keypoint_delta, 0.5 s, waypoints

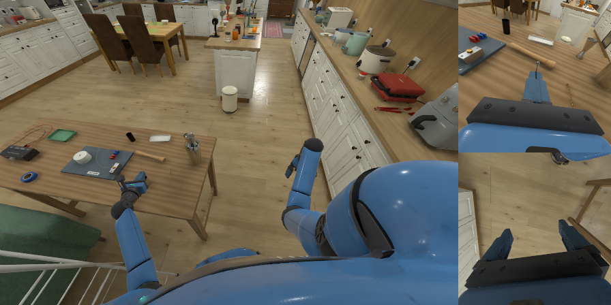R 367 725 439, 0 100 0, -96 0 -29, 94. L -449 688 406, -14 36 92, 99 0 15, 1. Base. Camera 766, 0 78 63, 100 0 0

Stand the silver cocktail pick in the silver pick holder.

R500500500 L501499496516499503482499498 B500500500
